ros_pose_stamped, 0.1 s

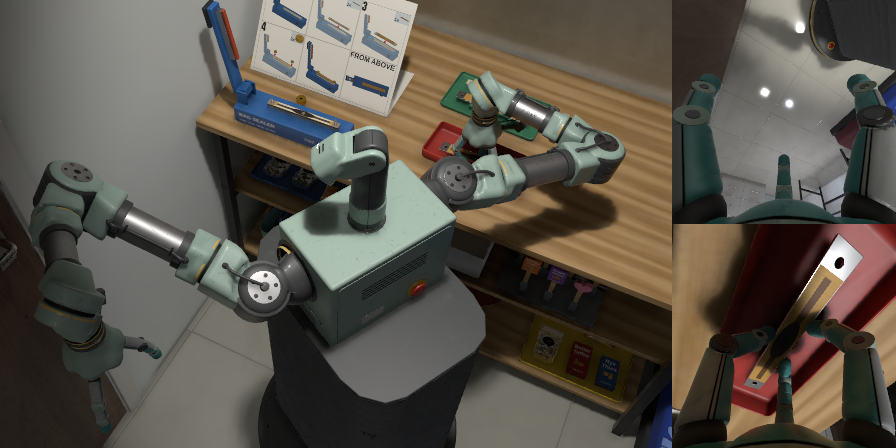R 217 -508 802, -1 -9 -100, -43 90 -8, 46, tips 0 -20 146, 31 19 147, -31 19 146. L 47 502 1051, 0 0 -100, 0 -100 0, 142, tips 0 82 147, 71 -41 147, -71 -41 147. Camera -587 496 2187, 49 -34 -80, -57 -82 1
right_pose: {position: {x: 0.2168, y: -0.5084, z: 0.8023}, orientation: {x: 0.219, y: -0.975, z: 0.045, w: 0.016}}
right_gripper: {position: 0.0460}
right_thumb: {thumb_x: 0.0000, thumb_y: -0.0197, thumb_z: 0.1465}
right_index: {index_x: 0.0310, index_y: 0.0194, index_z: 0.1465}
right_middle: {middle_x: -0.0312, middle_y: 0.0194, middle_z: 0.1463}
left_pose: {position: {x: 0.0471, y: 0.5025, z: 1.0513}, orientation: {x: 1.000, y: 0.000, z: -0.001, w: 0.000}}
left_gripper: {position: 0.1421}
left_thumb: {thumb_x: 0.0000, thumb_y: 0.0820, thumb_z: 0.1466}
left_index: {index_x: 0.0711, index_y: -0.0410, index_z: 0.1465}
left_middle: {middle_x: -0.0711, middle_y: -0.0410, middle_z: 0.1465}

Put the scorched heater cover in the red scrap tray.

right_pose: {position: {x: 0.2167, y: -0.5084, z: 0.8025}, orientation: {x: 0.219, y: -0.975, z: 0.044, w: 0.017}}
right_gripper: {position: 0.0313}
right_thumb: {thumb_x: 0.0000, thumb_y: -0.0172, thumb_z: 0.1455}
right_index: {index_x: 0.0305, index_y: 0.0189, index_z: 0.1465}
right_middle: {middle_x: -0.0307, middle_y: 0.0179, middle_z: 0.1463}
left_pose: {position: {x: 0.0472, y: 0.5025, z: 1.0513}, orientation: {x: 1.000, y: 0.001, z: -0.001, w: 0.001}}
